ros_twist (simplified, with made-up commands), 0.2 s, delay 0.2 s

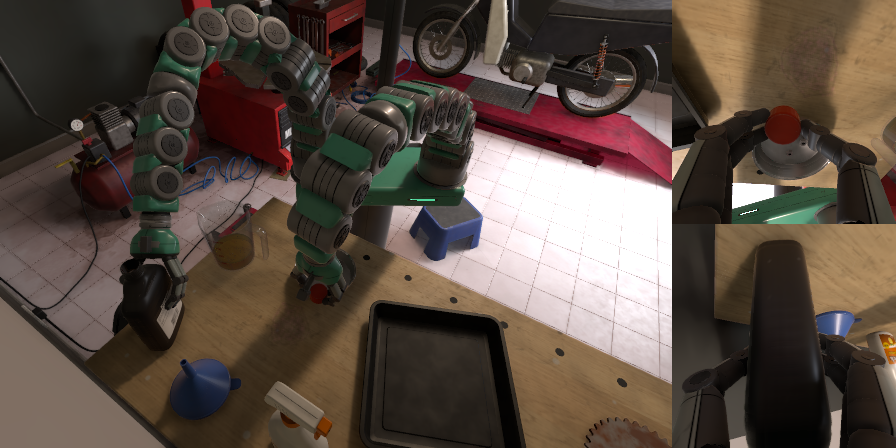R 640 -531 99, 73 -1 -68, 1 100 0, 49, tips 0 -33 145, 12 34 147, -12 34 147. L 609 -196 89, -11 -2 -99, -41 -91 7, 30, tips 0 24 145, 12 -23 147, -12 -23 147. Camera 1034 -179 740, -69 3 -72, 1 100 2

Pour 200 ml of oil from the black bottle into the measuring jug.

right_twist: {linear: {x: 0.000, y: 0.000, z: 0.000}, angular: {x: 0.00, y: 0.00, z: 0.00}}
right_gripper: {position: 0.034}
right_thumb: {thumb_x: 0.000, thumb_y: 0.000, thumb_z: 0.000}
right_index: {index_x: 0.000, index_y: 0.000, index_z: 0.000}
right_middle: {middle_x: 0.000, middle_y: 0.000, middle_z: 0.000}
left_twist: {linear: {x: 0.000, y: 0.000, z: 0.000}, angular: {x: 0.00, y: 0.00, z: 0.00}}
left_gripper: {position: 0.015}
left_thumb: {thumb_x: 0.000, thumb_y: 0.000, thumb_z: 0.000}
left_index: {index_x: 0.000, index_y: 0.000, index_z: 0.000}
left_middle: {middle_x: 0.000, middle_y: 0.000, middle_z: 0.000}
